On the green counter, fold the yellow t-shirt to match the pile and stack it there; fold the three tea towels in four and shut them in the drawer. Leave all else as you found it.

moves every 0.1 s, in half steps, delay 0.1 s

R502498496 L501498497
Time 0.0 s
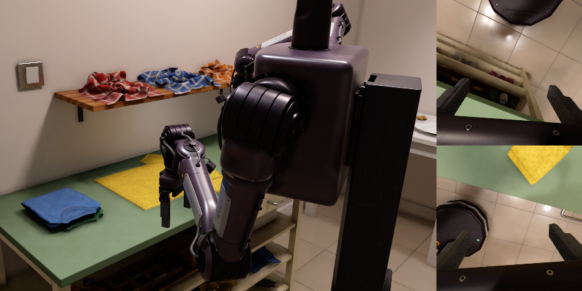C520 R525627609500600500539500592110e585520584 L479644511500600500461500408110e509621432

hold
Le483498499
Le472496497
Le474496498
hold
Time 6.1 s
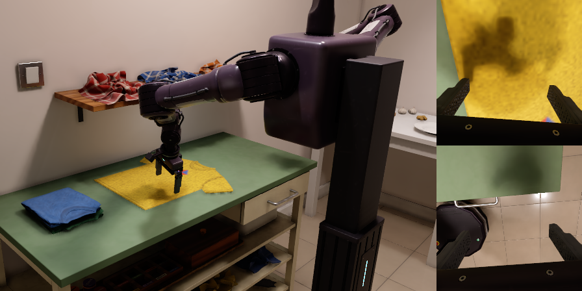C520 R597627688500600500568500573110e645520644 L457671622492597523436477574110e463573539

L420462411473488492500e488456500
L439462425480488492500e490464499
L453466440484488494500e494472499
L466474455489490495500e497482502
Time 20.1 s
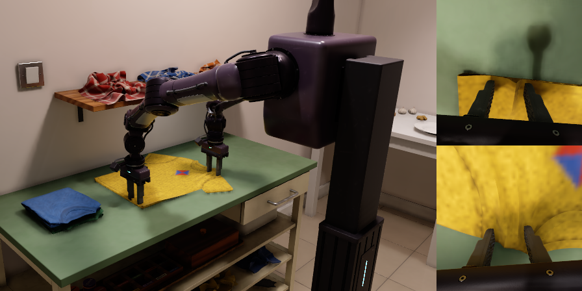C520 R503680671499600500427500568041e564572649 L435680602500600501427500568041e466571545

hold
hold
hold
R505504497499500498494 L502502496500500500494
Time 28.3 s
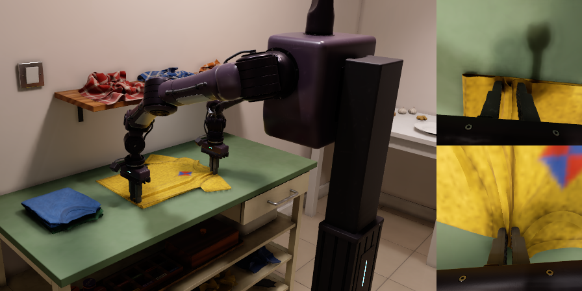C520 R503680671499600500427499568006e564572649 L435679602500600501427499568020e466571544

hold
hold
hold
L504502495500500500518
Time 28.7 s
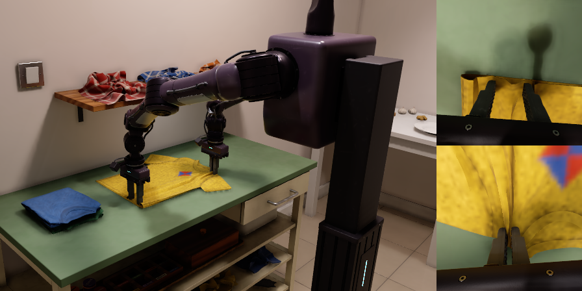C520 R503680671499600500427499568006e564572649 L435679602500600500427500568038e467571546

hold
hold
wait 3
L504498495
L504492495500500500497
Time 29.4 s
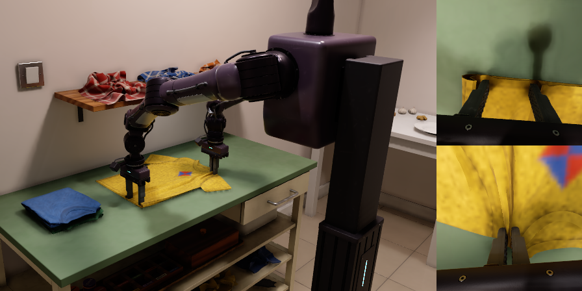C520 R503680671499600500427499568006e564572649 L435679602500600500427500568055e466571546

L504484495
L502478496
L503480498
L506486498502496499500
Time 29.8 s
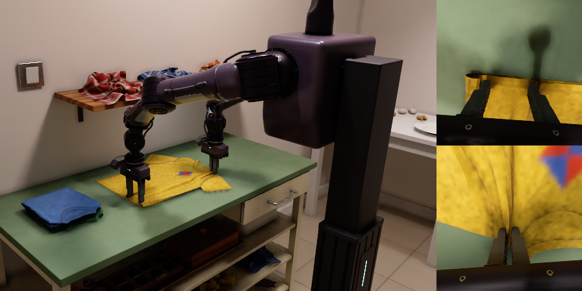C520 R503680671500600500427499568006e564572649 L435677602500600500427500568052e464569544

L505492497502484499500
L504496495499470498500
L504498495499464498500
L505498497501464497497
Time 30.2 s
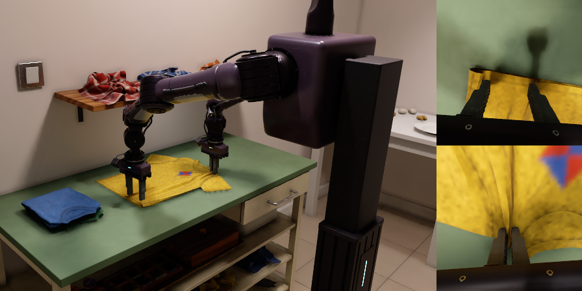C520 R503680671500600500427499568006e564572649 L436675601501600500419501559052e464569542

L504500495501462497500
L506500494501462497496
L506498494501464497500
L505498497501464497500
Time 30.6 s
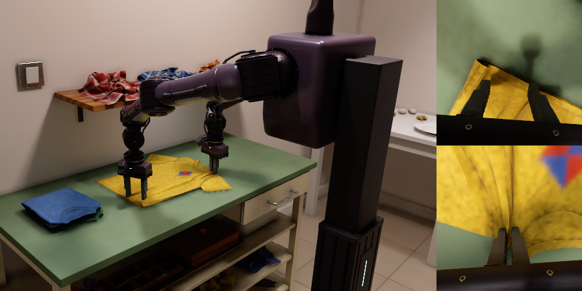C520 R503680671500600500427499568006e564572649 L436675601503600501406502533052e463571541

L507498496499462496500
L506500494499464496500
L504498495499464498500
L507498496499464498496
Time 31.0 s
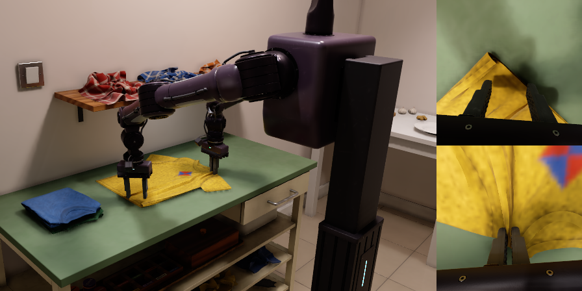C520 R503680671500600500427499568006e564572649 L437675601505600502400505506048e463573540

L507498496501464497500
L506500494501464497500
L504498495501464497500e500502500
L505498497501462497500
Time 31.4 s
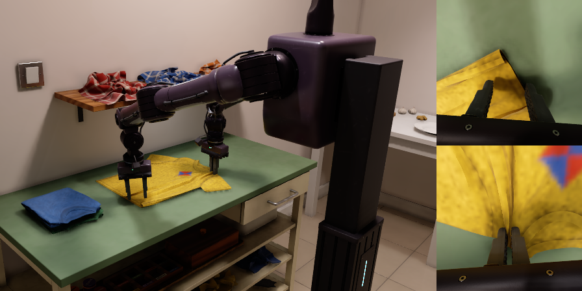C520 R503680671500600500427499568006e564572649 L437675600506600503403507478044e463574537

L505498497501462497500
L505500497499464498497
L504500495499464498500
L505498497501464497496
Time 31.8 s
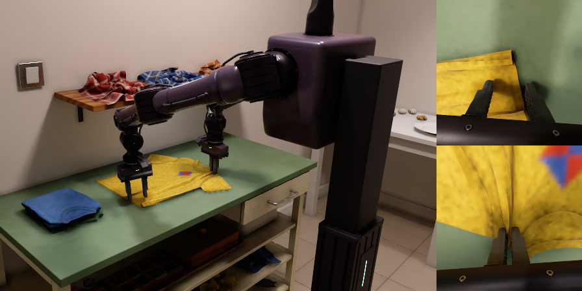C520 R503680671500600500427499568006e564572649 L438676600507600505413509451044e462575535

L503498498501464497500
L503498498501466497500
L503498498501478497500
hold
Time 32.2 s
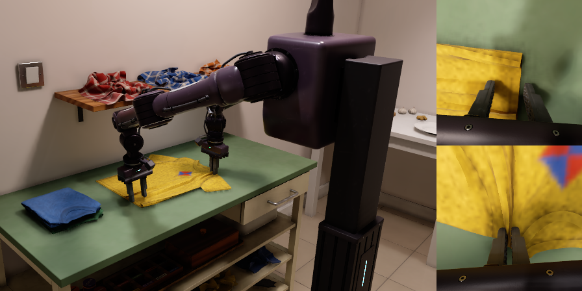C520 R503680671500600500427499568006e564572649 L438676600507599507430510429040e462577533

hold
hold
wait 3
L504496499
hold
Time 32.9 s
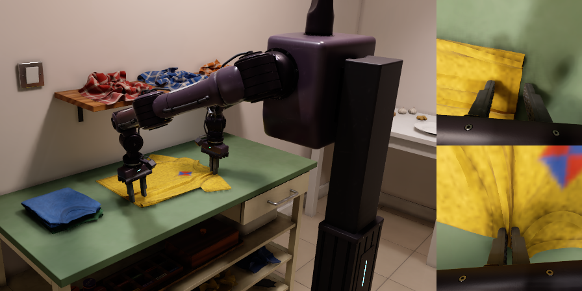C520 R503680671500600500427499568006e564572649 L438676600508599508432511427040e462577532

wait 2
L502500499
L502504499
L504506499
L506508498
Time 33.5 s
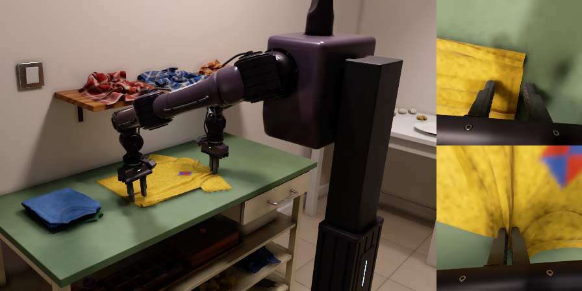C520 R503680671500600500427499568006e564572649 L438676600508599508432511427040e462578533

L503510498
L503512498
L504510499
L504508499
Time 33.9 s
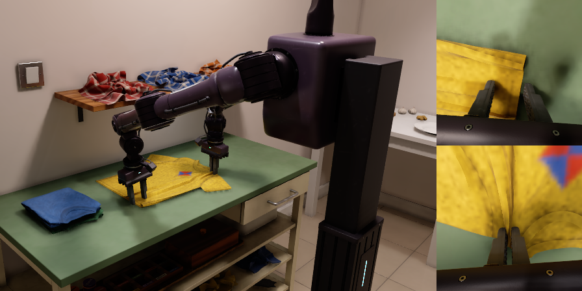C520 R503680671500600500427499568006e564572649 L438679600508599508432511427040e463579534

hold
L503504498
hold
L502506496
L502506496500500500500
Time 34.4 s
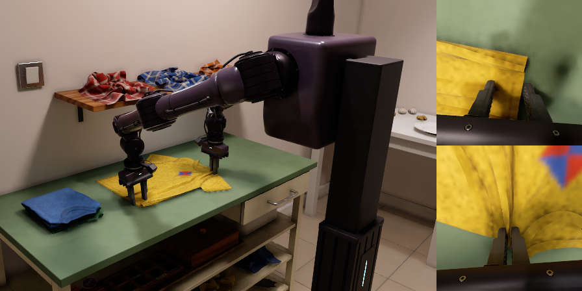C520 R503680671499600500427499568006e564572649 L438679600507599507432510427040e464579535

hold
hold
L504504499500500500496
L506504501502500499491
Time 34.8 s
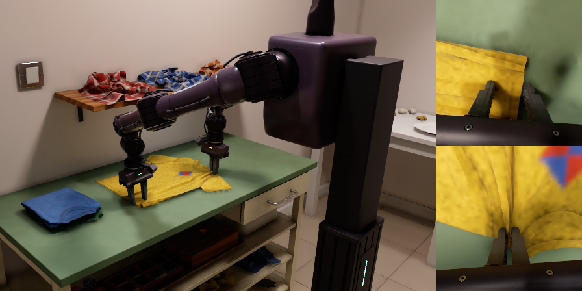C520 R503680671499600500427499568006e564572649 L438679600507600507432510427040e464579535

L506502501
L508502502503500498490
L511502505505500497490
L512502507504502495492
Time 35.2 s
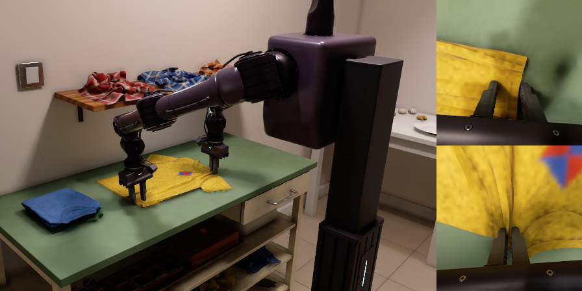C520 R503680671500600500427499568006e564572649 L438679600507600507433510427031e464579535

L511502505504502495500
L511502505507500496496
L512502507508500495500
L511502505507500493495
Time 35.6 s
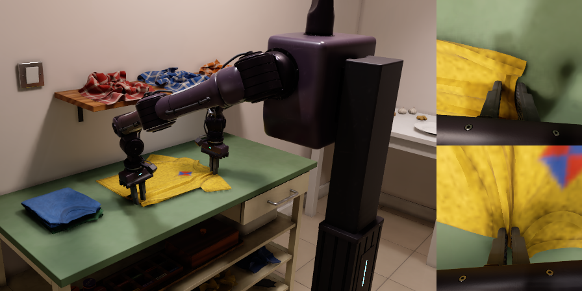C520 R503680671500600500427499568006e564572649 L439679601509599510433513427021e464580534

L512502507
L511502505503500498492
L513502508502502499492
L511502505500500500495
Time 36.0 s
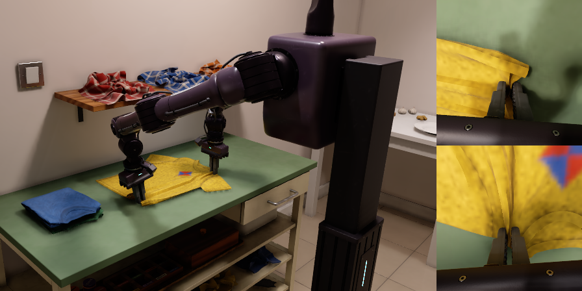C520 R503680671500600501427499568006e564572649 L440680602512598513433518428008e464580533

L511502505
hold
hold
hold
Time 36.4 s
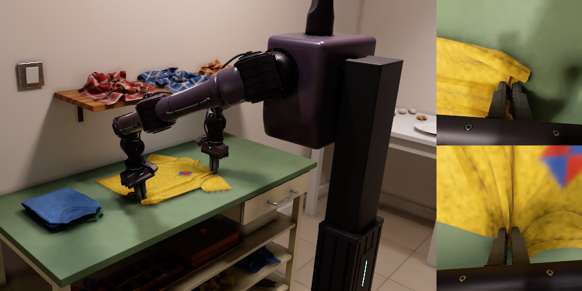C520 R503680671500600500427499568006e564572649 L441679603511599513433517428008e464580534

hold
hold
R505498497498500501500 L502496496500500500500
R505490497 L502488496502500499500
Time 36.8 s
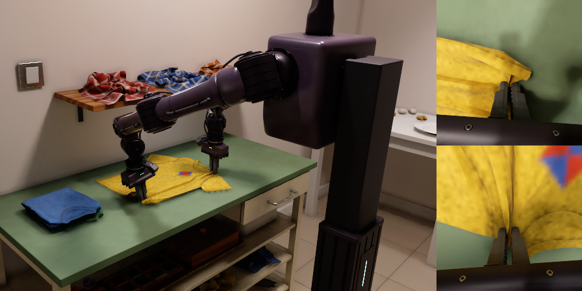C520 R503680671499600500427499568006e564572649 L441679604512598513433518428004e464580534

R505478497498500501500 L502478496
R503466498498500501500 L504466495501500497500
R503458498498500501495e504474509 L504458495
R505456497498500501500 L502454496502500499500
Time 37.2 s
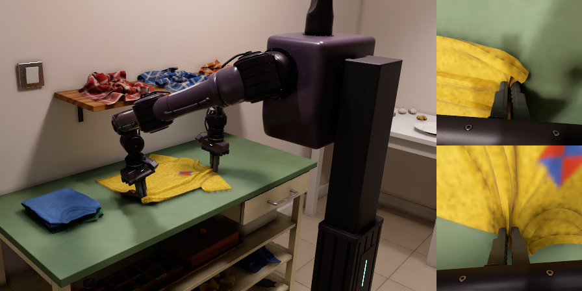C520 R503676671498600499427500568006e567570652 L441675603513598514433519428004e462579531

R504454499498500501500 L502454496502500499500e488478493
R503456498497500502500 L502456496503500498500
R505456497 L502456496503500498500
R505454497497500502500 L506456494502500496500
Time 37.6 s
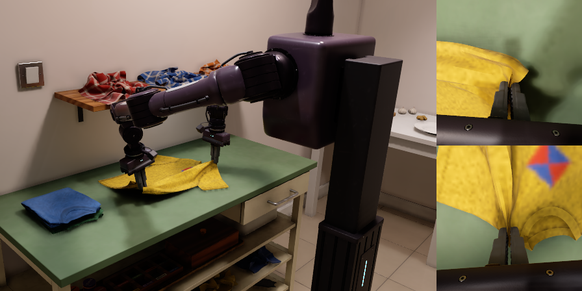C520 R503666670497600497426500568004e571564655 L441666603514598516433521429004e459575527

R507454493497500502500 L507452496502500496500
R510452493498500504500 L507450493502500496500
R512450492497500502500 L509450492503500498500
R511448491495500503500 L509450489503500498500e489474483
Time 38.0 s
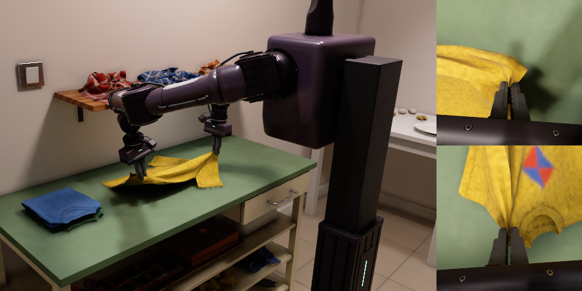C520 R505656670495600496426499568004e576559658 L442656602517597518434524429004e457571523

R511448488495500503500 L509446489504500495500e489468483
R512446490 L511446488504500495500e489464483
R514448488497500502500e517468508 L513448487e490462485
R516448487495500503500e519462507 L515448486503500498500e491464482
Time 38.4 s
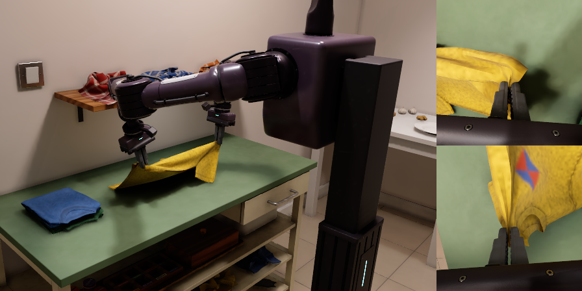C520 R507645668493599493426500568004e582554661 L444644600519596520435528430004e454565517

R518448488497500502500e518462505 L515448486504500495500e494468480
R517450486497500502500e518462502 L515450486504500495500e495466484
R517452482495500503500e521470503 L517452482502500496500e495466484
R521452481e527478504 L520450480503500498500e496466476
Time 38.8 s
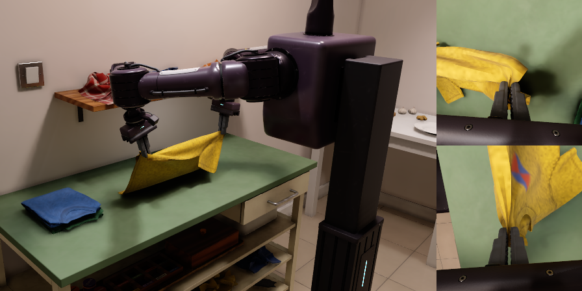C520 R510633665491599490426500568004e588545663 L447633597521595523435531430004e452557511

R526450478498500504500e530472502 L525450476505500497500e496462469
R532448472496500505500e534468501 L532450472e500460464
R534448468e538466499 L534448468502502496500e501472468
R537450466497500502500e536468496 L536448467504502495500e503474465
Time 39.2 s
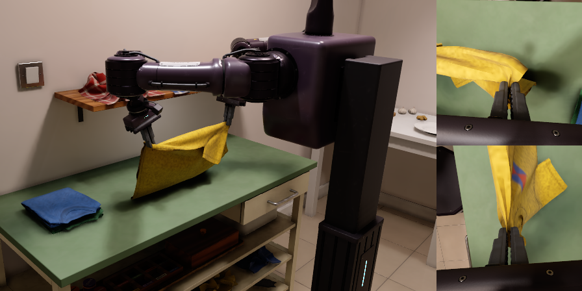C520 R515623661488598488426499568004e596539663 L452622592523594525436534431004e451549502

R537452466497500502500e538472496 L537452466504500495500e508474461
R537454466495500503500e539472494 L536454464502500496500e508482461
R537458466e539478494 L537456466502500496500e507490464
R536460467497500502500e534488494 L537460469502500496500
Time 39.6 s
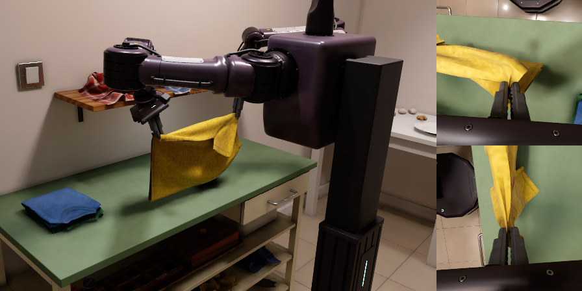C520 R523612653485598485427499568004e607532662 L459612585525593527437537432004e453544492

R533464471495500503500e533488492 L532466469502500496500
R528470474e531484492 L528470474503500498500
R527476475498500501500e524490493 L527474475503500498500
R525478476498500501500e520496494 L525476476
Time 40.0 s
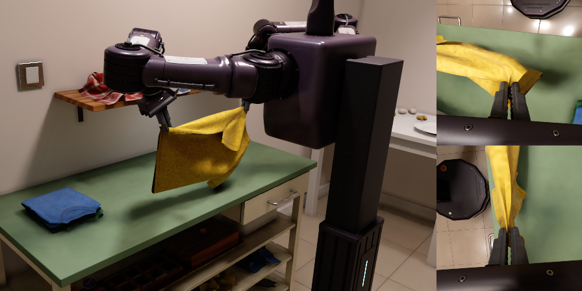C520 R530604647483597483427499568004e616529660 L467604579527592530438540433004e455543484

R525478476 L525478476
R525478476e519492492 L525480476
R526480478e518486491 L525480476
R526482478e519492492 L525480476
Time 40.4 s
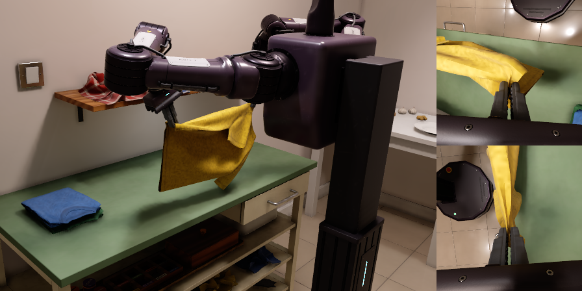C520 R535600642483597482427499568004e621528659 L472600574528591530438541433004e457542479

R523482477e516496495 L523482477502500499500
R522484478498500501500 L523484480
R520484482 L521486481
R520486482 L520488482
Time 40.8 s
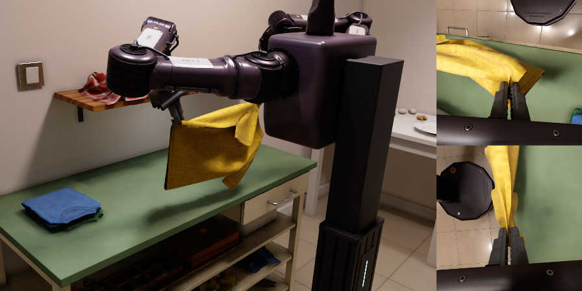C520 R540596637482597482427499568004e627527657 L477596569528591531438542433004e459542474

R516490485 L515488486
R514492488e507496496 L513490487
R509492492e506488494 L511492491501502497500
R506494494e504488495
